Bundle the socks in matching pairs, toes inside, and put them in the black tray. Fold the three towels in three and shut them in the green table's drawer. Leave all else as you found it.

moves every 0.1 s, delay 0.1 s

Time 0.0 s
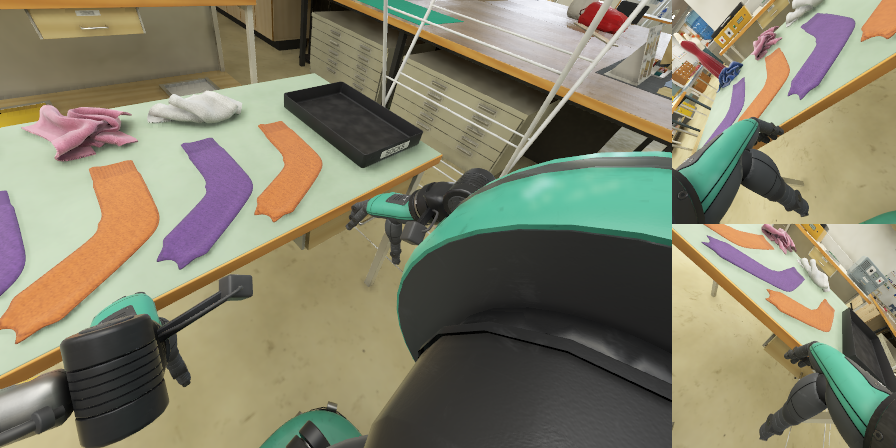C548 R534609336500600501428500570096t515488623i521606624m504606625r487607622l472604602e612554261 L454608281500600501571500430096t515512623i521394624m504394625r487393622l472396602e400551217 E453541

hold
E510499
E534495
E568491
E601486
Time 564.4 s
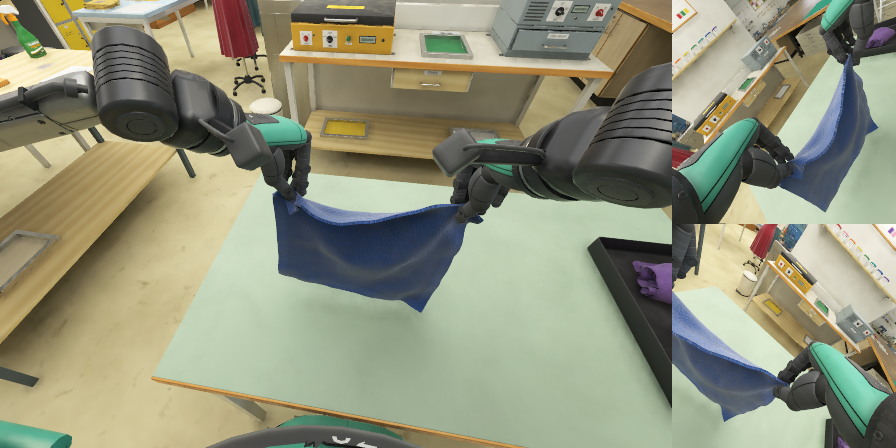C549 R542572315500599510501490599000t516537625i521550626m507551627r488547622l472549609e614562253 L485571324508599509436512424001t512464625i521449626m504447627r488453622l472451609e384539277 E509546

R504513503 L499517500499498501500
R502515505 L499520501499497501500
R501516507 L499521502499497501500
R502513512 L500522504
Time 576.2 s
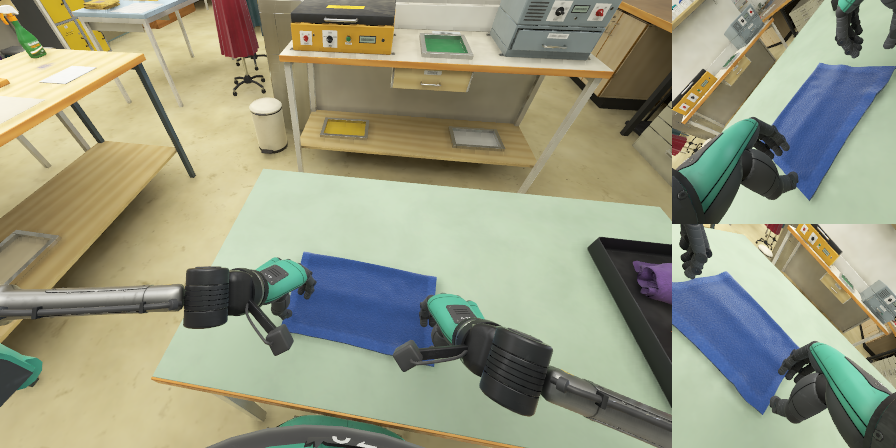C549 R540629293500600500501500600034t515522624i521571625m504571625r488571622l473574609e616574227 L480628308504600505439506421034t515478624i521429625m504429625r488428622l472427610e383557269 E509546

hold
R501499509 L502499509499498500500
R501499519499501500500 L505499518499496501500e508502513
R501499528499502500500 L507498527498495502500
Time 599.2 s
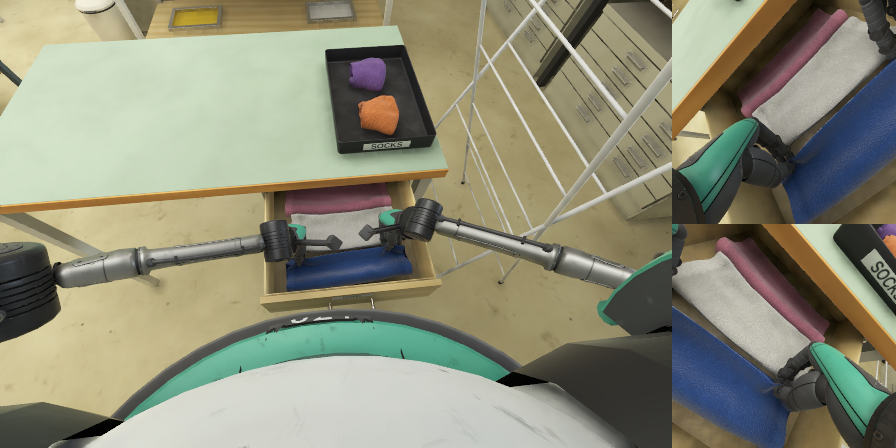C563 R533669318506596474479527594000t516538625i522552626m508551626r487547622l472548610e601581263 L478669308499596473498473404000t516463625i522448626m505449626r488453622l473451609e407579266 E494560

R500501500500500500500
R500500500
hold
Rt505539478i497478489l500501500 Lt505460478
Rt503529486i498486493m496493495r500505500l499505500 Lt503470486i497515493m499506496r499495500l499495501
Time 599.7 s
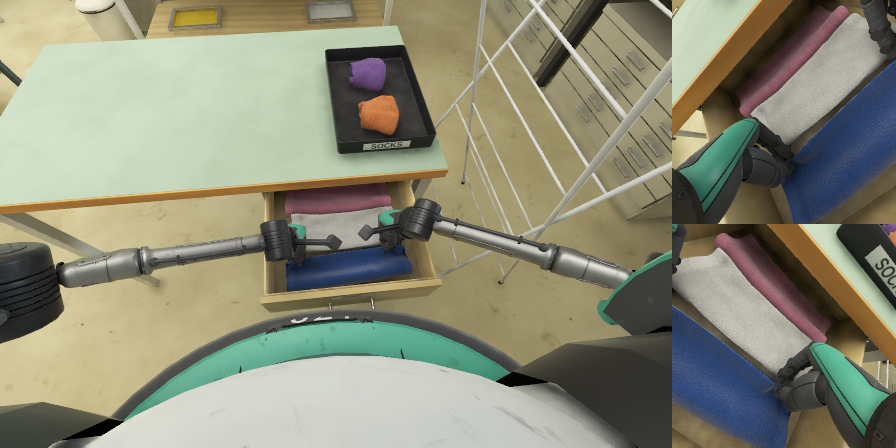C563 R533669318506596474479527594000t516538625i522552626m508551626r487547622l472548610e600581263 L478669308499596473499473404000t516463625i522448626m505449626r488453622l473451609e407579266 E494560

R500499501t500508496i499502499m497504498r499515501l498513501 L500499501t500492496i498499498m499494499r499487500l499489501
R500498501501500500500t499492500i499513500m498513500r500516500l499516500 L500498502501500500500t500508499i500488499m499488499r499482501l499484500
R500498502502500500500t499488500i499514499m499513499r501511499 L500498502502500500500t501511500i503486500m500486500r501489500l500488500
R500498502503500501500t499486501i499512499m499512500r501507499l501506499 L500498502503500500500t501513501i502487500m500489501r501492499
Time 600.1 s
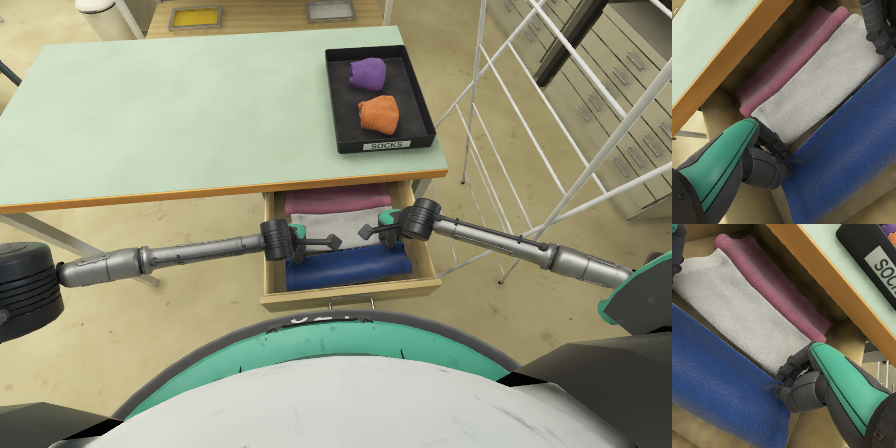C563 R533669318506597475479526594009t515536624i521560626m505559625r487561622l471562610e600581263 L478669309499597474499474403010t515465623i520441625m504440625r486438622l472438610e407579265 E494560

R500497503504500501500t500493501i499505500m499505500l501505499 L499498502504500500500t500506501i501495500m500495501l501495500
R500496502505500501500t500499500i499500500 L499496503505500500500t500501500m500499500r500497500
R499495502506500501500 L500495502506500500500i499502500m500501500e497497499
R500493502506500502500m500499500 L500493502507500500500
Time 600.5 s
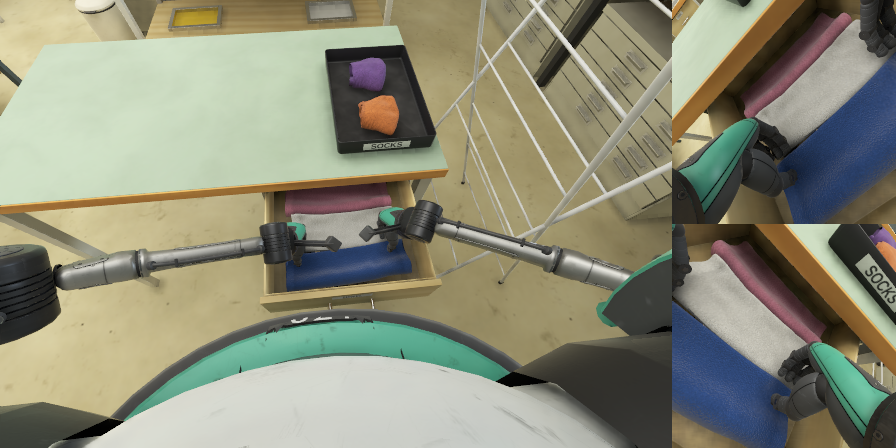C563 R533668319505598481478520596026t515527624i520567625m504567625r488566621l472568609e602581261 L478668310499598480499480402026t515474624i522433625m504432625r487433622l472432610e406579265 E494560

R500491502507500502500 L500491501508500500500m500501500
R500488500508500502500 L500488500508500500500
R500484499508500502500e510493494 L500484500508500499500
R501481499508500502500e511491495 L500481499508500499500
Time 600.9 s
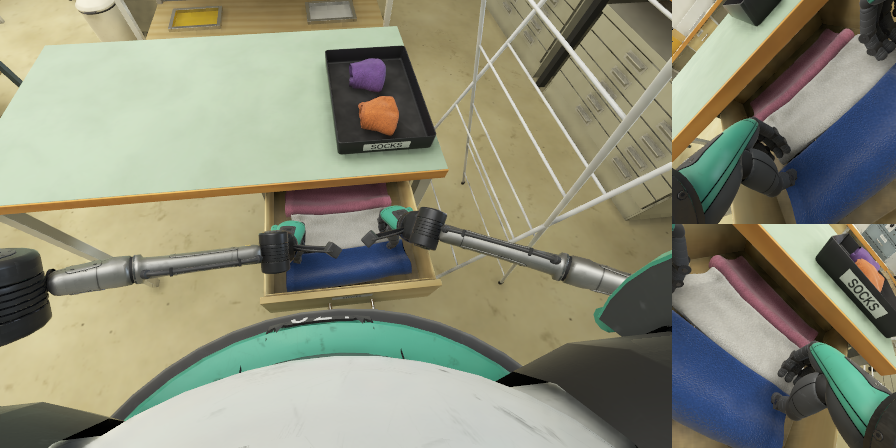C563 R533664321502600491478509597024t515527624i520567625m504566625r488566621l472569609e605579258 L478664311500600491499491400025t515473624i521434625m504433625r487433622l472431610e403578263 E494560

R500480499508500502500 L500480498507500500500
R500482499505500501500 L500482499505500500500
R500485500 L500485500502500500500
R500491500 L500492500
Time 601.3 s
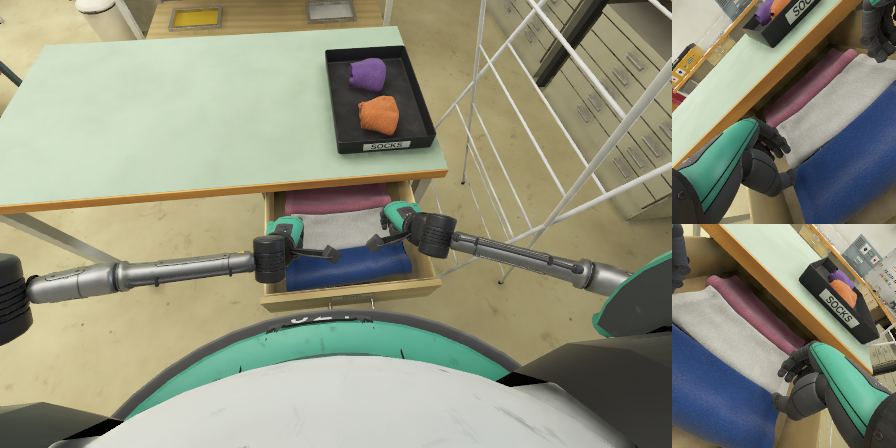C563 R533656321500600500478500597024t515527624i520567625m504566625r488566621l472569609e608576257 L478656311500600500499500400025t515473624i521434625m504433625r487433622l472431610e400577262 E494560

L500497500
hold
hold
Lt504498501i501495501m500499500
Lt528485497i502478501m500488503r500495501l500499500
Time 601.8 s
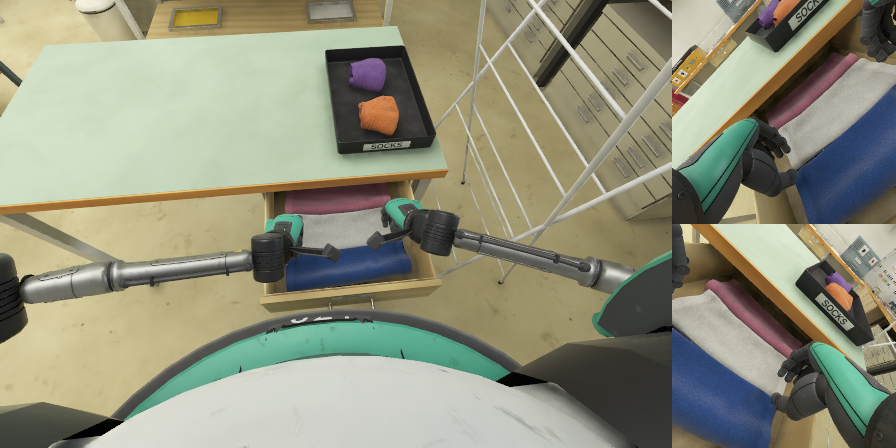C563 R533654321500600500478500597024t515527624i520567625m504566625r488566621l472569609e608575257 L478654311500600500499500400025t515473624i521434625m504433625r487433622l472431610e400577261 E494560

Lt546467485i504447490m499455502r498473502l496489499
Lt545450468i504437477m500437493r496445493l493475496
Lt520443457i503453477m500432475r496435478l490459485
Lt497453462i502477484l491462481
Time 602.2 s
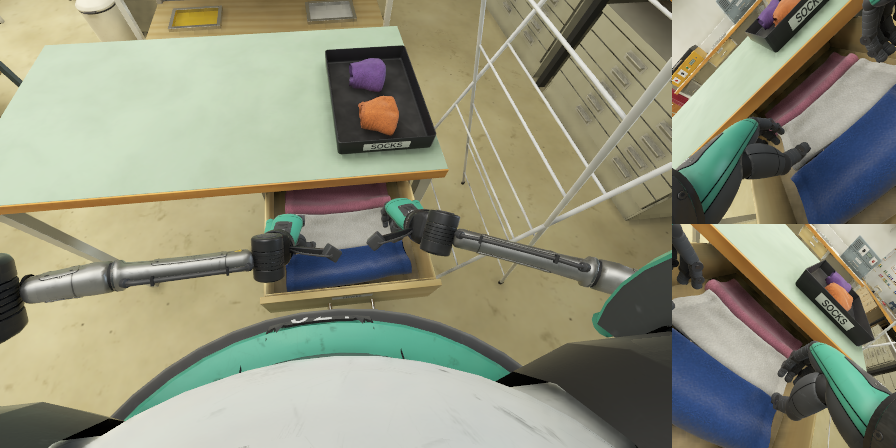C563 R533654321500600500478500597024t515527624i520567625m504566625r488566621l472569609e608575257 L478654311500600500499500400042t567434604i525374612m504379625r484391621l467413608e400577261 E494560

Lt487473479i501491492m501480484l496475484
Lt491490493i501495494m501493493r499491492l499491493
Lt494497500i501496495r499495495l499494494
Rt504502501i501504501m500501500 Ll499496495
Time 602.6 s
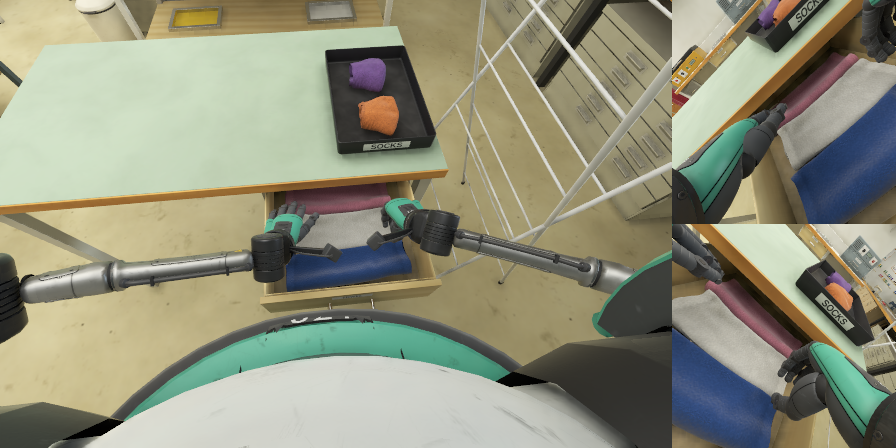C563 R533654321500600500478500597024t515527624i520567625m504566625r488566621l472569609e608575257 L478654311500600500499500400029t559397574i526359600m504348604r483358601l461381590e400577261 E494560

Rt528515497i502519501m500512503r499506502l500501500 Lr500498497
Rt547533485i504551492m499545502r498528503l497510500 Li500499499m500500499r500497497
Rt546550468i504561480m500563493r496556493l493525497
Rt520557457i504549476m501569475r496565478l490541486 Lt501500500
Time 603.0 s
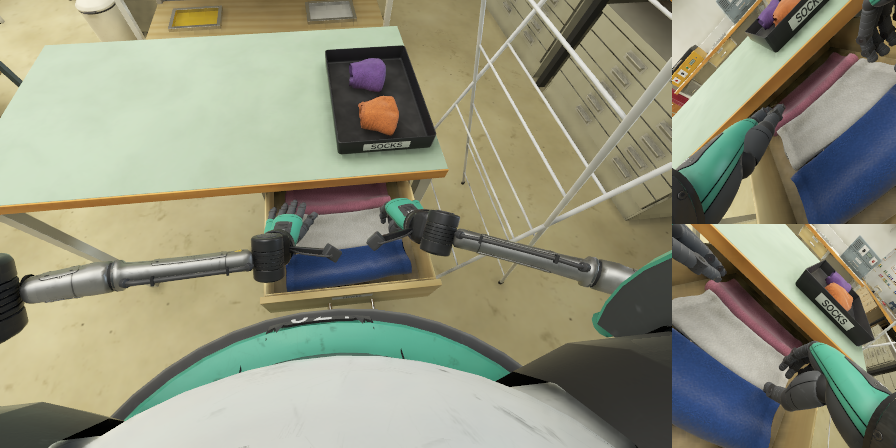C563 R533654321500600500478500597036t553548617i523603623m503596630r486585625l471575609e608575257 L478654311500600500499500400030t556396575i527357597m505347602r482355598l460378585e400577261 E494560

Rt495546464i502527480m501543476l492538481 Lr500499498
Rt488527478i501513488r499520485l496525483
Rt493509492i501506493m500505494r499507493l498512489 Lm500500501r500501500
Rt494503499m500503496r499505494l499506493 Lt499499500r500501501
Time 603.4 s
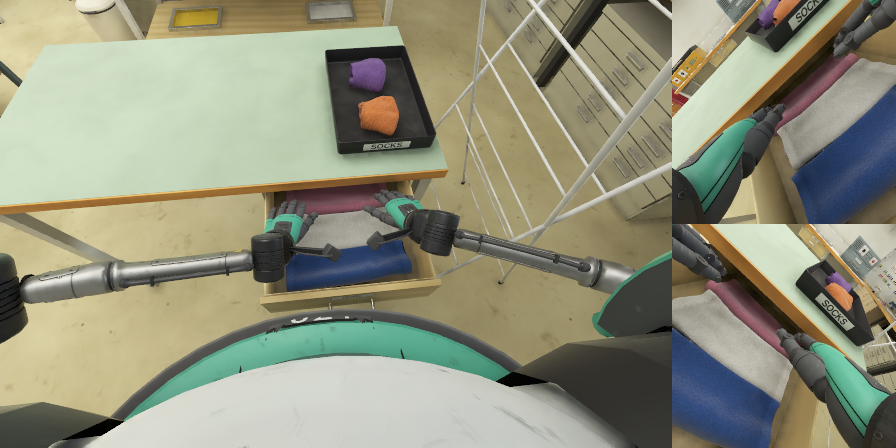C563 R533654321500600500478500597030t560602575i526642599m504651605r483641602l461618590e608575257 L478654311500600500499500400030t557397575i527356596m505346601r482354596l460377585e400577261 E494560

R499505501501498500500i500501499 L500505503501502500500
R497514502503494501500t497501500r500502498 L501513507503505500500
R496520503505492502500 L502520510505508500500t496499500m500500499
R497522504506491502500l500500501 L503523511506509499500t495498500e506504503
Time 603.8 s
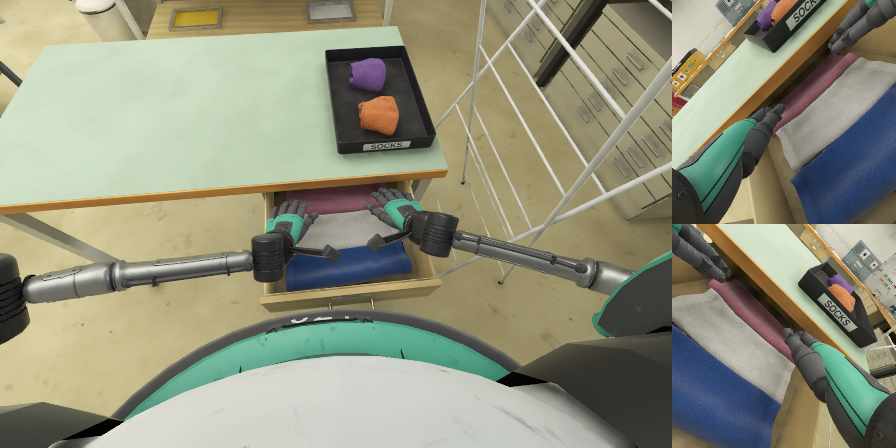C563 R532658321499600503472497596030t556604575i527643597m504653602r482645597l461622585e607577256 L478658313500600503494503400030t557397574i527356596m505346602r482355597l460377585e401578262 E494560

R497525506505492502500 L502525513505509499500t501500500m500500499
R498530511504493501500l499500500 L500529515504508499500t501500500
R498529512502494501500 L498529513503505500500
R499521510 L498522509t499500500
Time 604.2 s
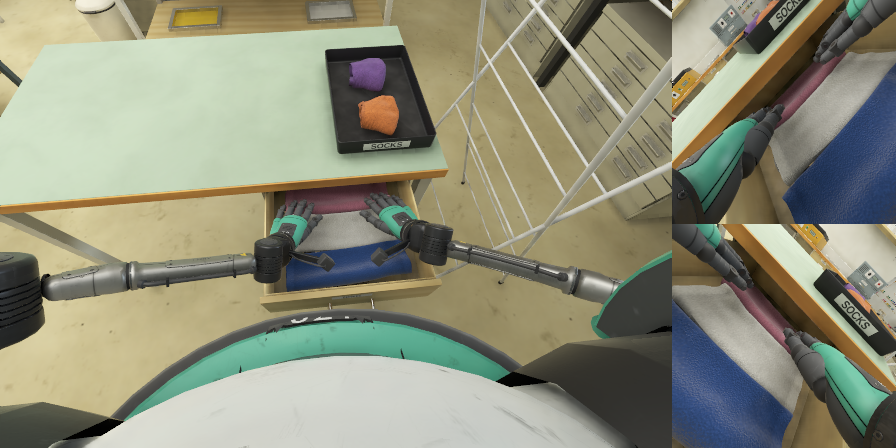C563 R531669325497600509462491592030t556604574i527643597m504653602r482645598l460622585e603582257 L479669319502600509482509402030t556396574i527356596m505347601r482355597l460377585e405580263 E494560

R499515507 L499515508
R500514507 L499514507500500499500t501500500
R499513507 L499513506t501500500
R499511507 L499511507
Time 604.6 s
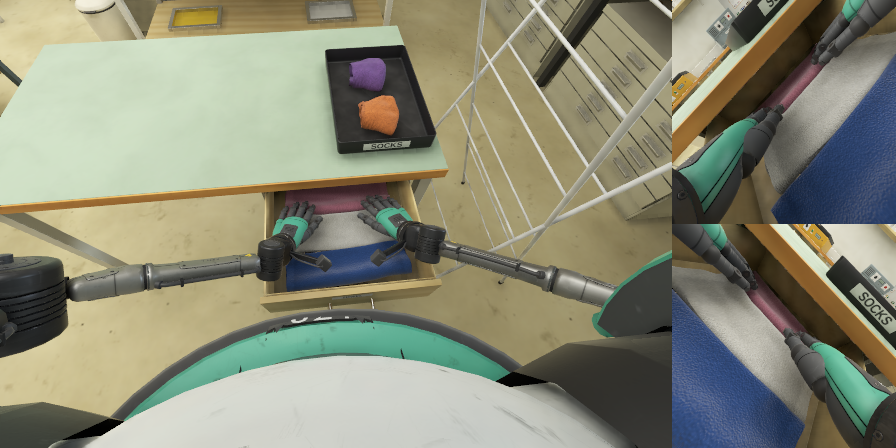C563 R531676328496600509460491591030t556604574i527643597m504653602r482645598l460623585e598585258 L478676322502600509481510402030t556396574i527356596m505347601r482355597l460377585e409583263 E494560

R499509507 L499509507
R500507507 L499508507t501500500
R500505505 L499506505m500500501
R500504503 L500504503e504499504
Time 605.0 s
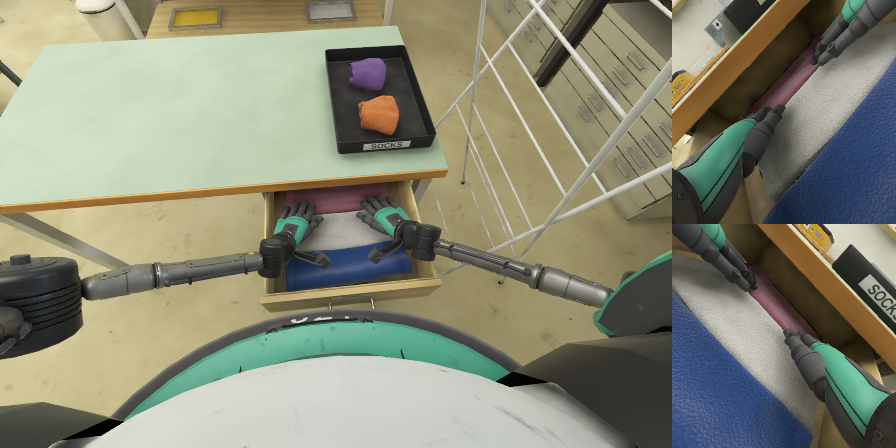C563 R530680331496600509460490591030t556604574i527644597m504654601r482645598l460623585e596586259 L478680325502599510481510402031t557397574i527356596m505346600r482355597l460377585e412584263 E494560

Rm500499501 Li499501501
Rm500499502 Lt499499500m500502502
Lm500502503
Rm500498502 Li499501502
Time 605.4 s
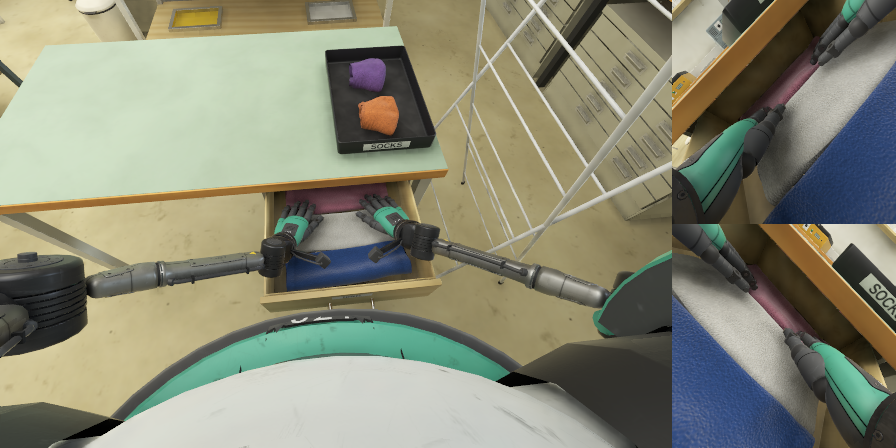C563 R530681332496599510460489591031t556604574i527644596m504655601r482645597l460623585e595587259 L478681326502599511481511402031t557396574i527356596m504345601r482355597l460377585e412584264 E494560

Rm500498502r500499500 Lt498499500i499502502m500503503
Ri500499501m500498502 Lt499500500
Lr500501501
Lm500503503
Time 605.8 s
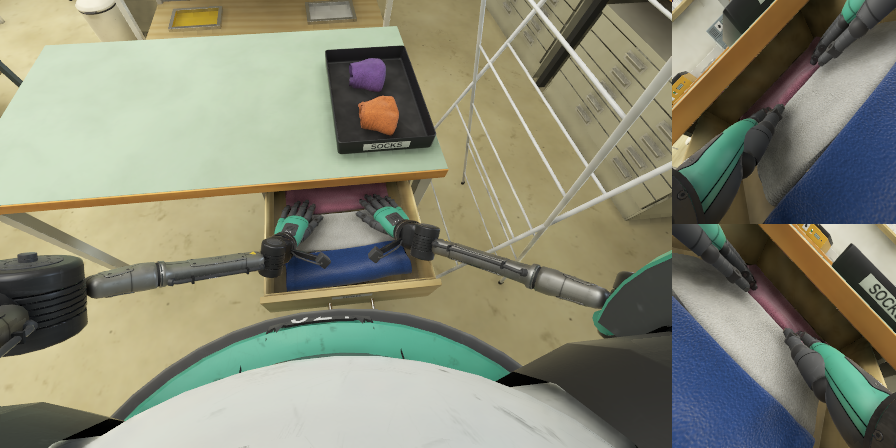C563 R530681332496599510460489591030t556604574i527644597m504654601r483645597l460623585e595587259 L478681326502599511481511402030t555396574i527356596m504346601r482355597l460377585e412584264 E494560

R500500500m500498503 L499500499t501500500
R500496499 L499496499
R501491499e507493505 L499491499i500501502m500503503
R500485499m500498501e510491505 L500486499i500501502
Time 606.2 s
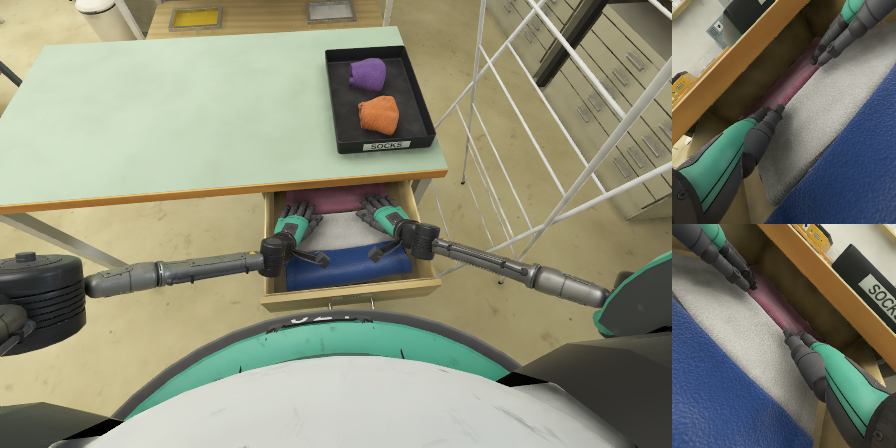C563 R530679331496599510461490591030t556604574i527643597m504653603r483645597l460623585e596586259 L478679326502599510481511402029t556396574i526357597m504347602r482355597l460377585e411583264 E494560

R500481498m500500499e512489502 L500481498t501500500i500500501
R500478494e513489500 L501477495i500499499m500499499
R501481495500500500500e511490499 L501480495m500498498r500499500
R500490497
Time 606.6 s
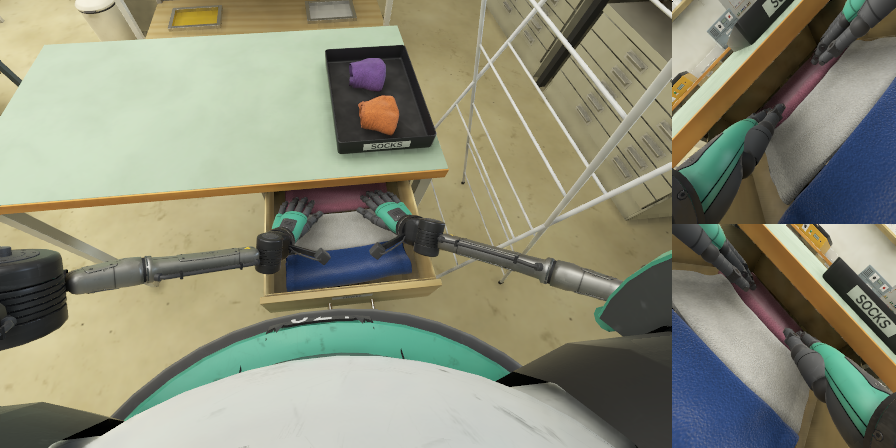C563 R531671330496600509461490591029t556604574i527643597m504653602r483644597l460623585e601581260 L478671324502599510481510402029t557396574i526357598m504348603r482356598l460377585e406580264 E494560

Lt499500500i500500499
R500500500 Li500500499
Li500501500
R501497496499500499500 L500496496499500501500i501497496
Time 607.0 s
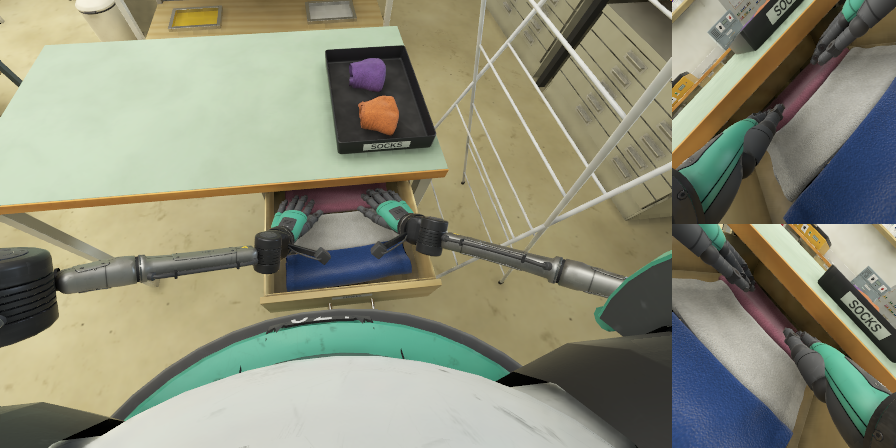C563 R531670330496600509461490591029t556604574i527643597m504653602r483644597l460623585e602581259 L478670324502600510481510402028t556396574i526360601m504347602r482355598l460377585e406580264 E494560

R503491489496501498500 L499491488496500501500
R505485482493502497500 L499485480492499501500
R506481475490502496500 L500481475489498502500
R506478472488502496500 L501478472487498502500i500501500
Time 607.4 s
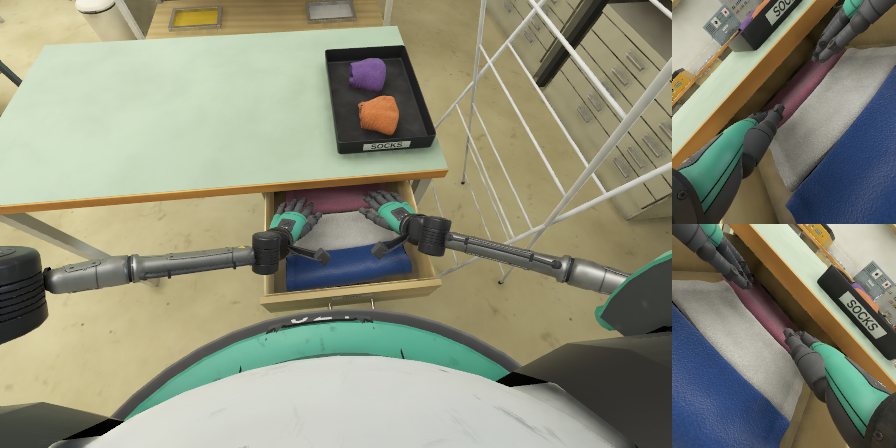C563 R532666324499600503462497593029t556604574i527643597m504653602r483644597l460623585e606577259 L478666318501600502482502402028t556396574i527359601m504347602r482355598l460377585e402577264 E494560

R506477472485502495500 L501476471485498502500i500497496e490486505
R505477475484502495500r500501500 L501476474484498501500e492485508
R503478477483502495500 L502478476483498501500
R503479480483502495500 L502479478482498501500
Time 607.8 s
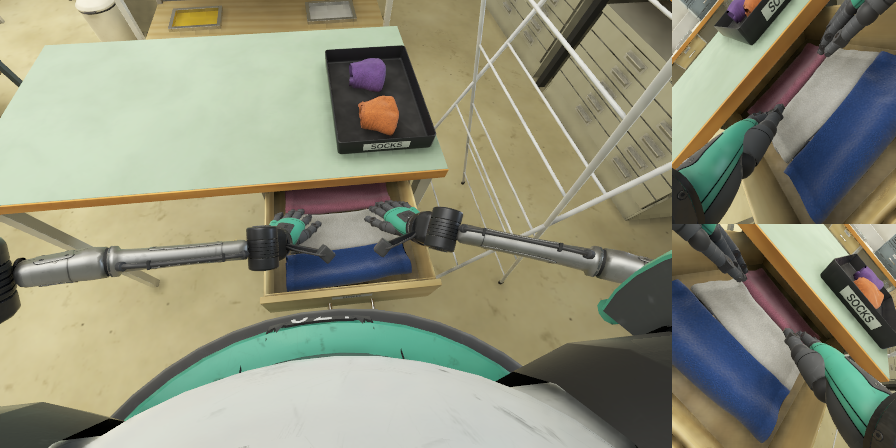C563 R535656313505598483466518592029t556604574i527643597m504653602r482645597l460623585e610570261 L478656306499598482485482403028t556396574i526360601m504347602r482355598l460377585e399571266 E494560

R503480482483502496500 L502480480482498501500
R503482483483502496500 L502482482482498501500i500501500
R502484484483502495500 L502484481482498501500i500497496
R501485484483502496500 L503485482483497500500
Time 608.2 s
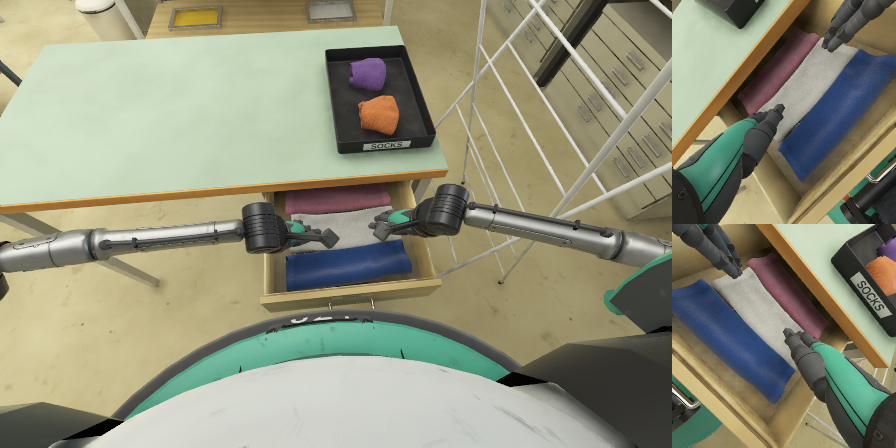C563 R536648304510591460470541586029t556604574i527643597m504653602r482645597l460623585e611568264 L479648297498591458488458410027t556396574i526361602m504347602r482355598l460377585e398568269 E494560

R501487484483502497500 L503487482483497500500
R501488484483502497500e496498510 L503488482483498500500
R501489484483503497500 L503489482483498499500i500501500
R502490485483503497500 L503490483483497499500i501498497
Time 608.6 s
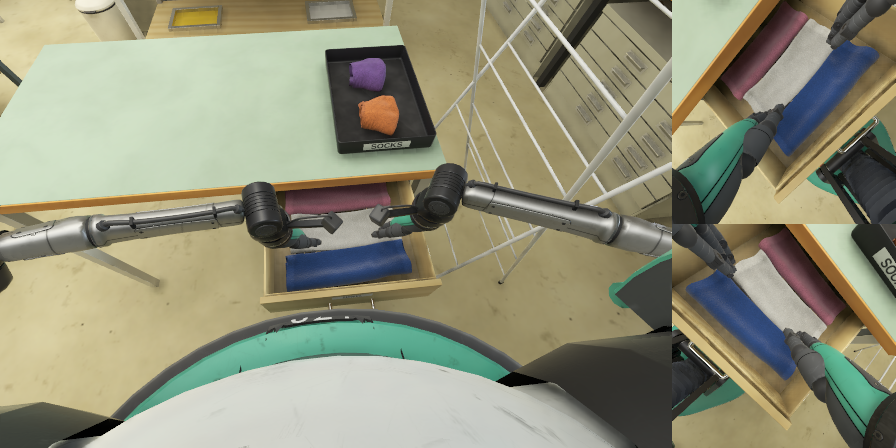C563 R537643296513578439475562575029t556604574i527643597m504653602r482645597l460623585e609567268 L480643288500578438491438422028t556396574i526359600m504347602r482355598l460377585e399568270 E494560

R501492485483503497500 L503492484483497499500i501497496
R501494486484502497500 L503494484484497499500
R501497487486502497500 L502497486485498499500
R501504489488502498500 L501504488488498500500e505503502
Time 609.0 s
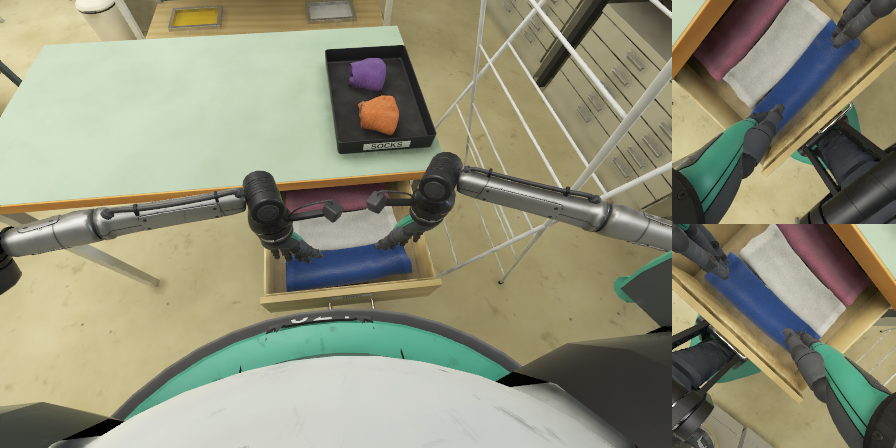C563 R537639289513562422480578559029t556604574i527643597m504653602r482645597l460623585e607569270 L481639281504562421493422438028t556396574i527360601m504347602r482355598l460377585e401569270 E494560

R501514491491501498500 L501514490491499500500i500497496
R501519494494500499500 L501519493494500500500
R500519496 L500519496
R500516497 L500516497
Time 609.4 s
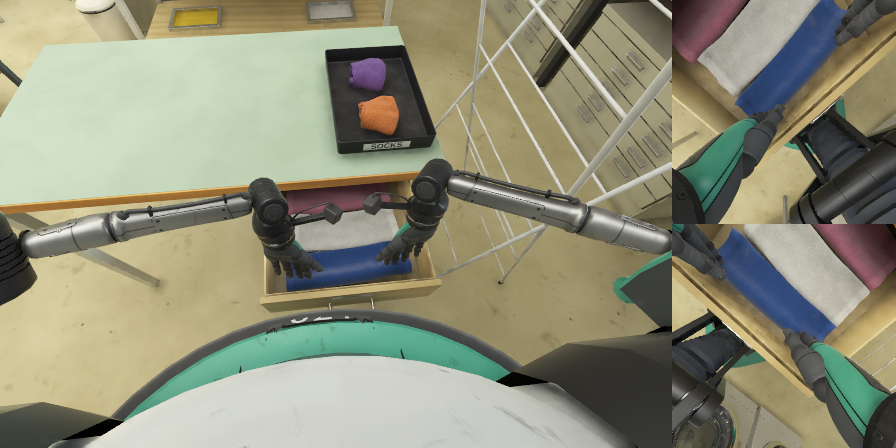C563 R538644286513552415483585549029t556604574i527643597m504653602r482645597l460623585e604573270 L481644277505552414494415448028t556396574i526360601m504347602r482355598l460377585e403572270 E494560

R501515497 L500515496
R501513497 L500514496
R500511497 L500511497
R500508497 L500508498
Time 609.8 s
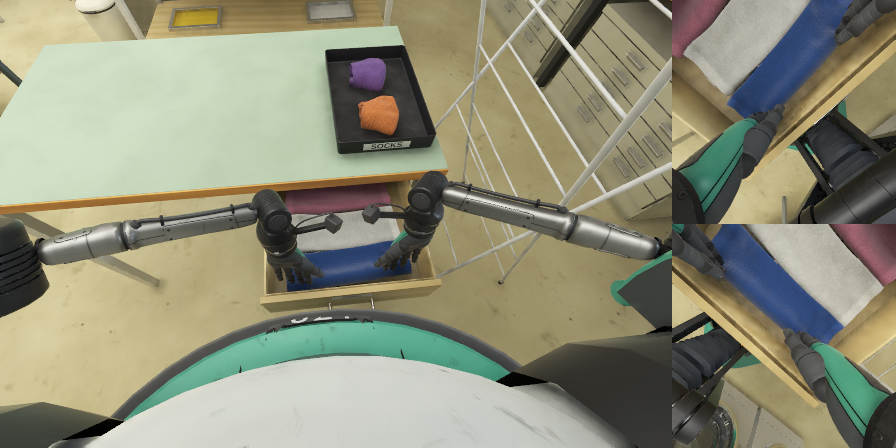C563 R538650285513552415483585550029t556604574i527643597m504653602r482645597l460623585e603574269 L481651276505552415494415448028t556396574i526360601m504347602r482355598l460377585e405574269 E494560

R500506498m500501500 L500506499
R500504499 L501504499
L500502499
R500501500m500501498 L500501499
